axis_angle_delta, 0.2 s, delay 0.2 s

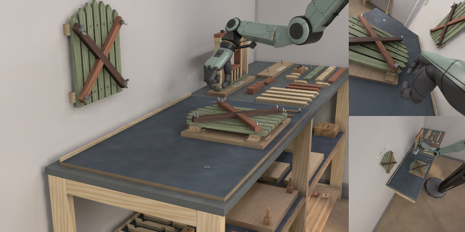R 643 -140 108, -1 1 -100, 36 93 0, 12, tips 22 34 129, 23 79 131, 8 52 90, -14 49 79. Base. Camera -33 1626 580, 43 -86 -29, -90 -44 -2

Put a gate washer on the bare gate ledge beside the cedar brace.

position: 2.2 -4.5 -1.7; rotation: -0.02 -0.01 -1.00 26.6; gripper: 1.2; thumb: 0.0 0.0 0.0; index: 0.0 0.0 0.0; middle: 0.0 0.0 0.0; ring: 0.0 0.0 0.0
base: 0.0 0.0 0.0
